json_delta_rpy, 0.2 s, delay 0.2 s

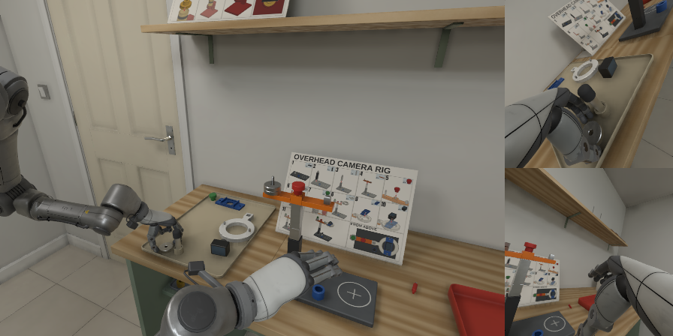R 709 78 224, 46 59 -66, 75 14 64, 104, tips 9 -10 133, 25 112 135, 6 113 135, -11 113 131. L 308 421 20, 0 0 -100, -77 -64 0, 50, tips 13 -18 134, 25 -84 135, 7 -83 135, -11 -44 71. Base. Camera 640 -343 624, -5 92 -38, 100 5 -1

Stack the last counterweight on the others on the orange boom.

{"left": {"grip": 0.29, "thumb": {"thumb_x": -0.8, "thumb_y": 2.6, "thumb_z": 0.1}, "index": {"index_x": 0.3, "index_y": 3.9, "index_z": 0.6}, "middle": {"middle_x": 0.0, "middle_y": -1.8, "middle_z": 0.4}}}
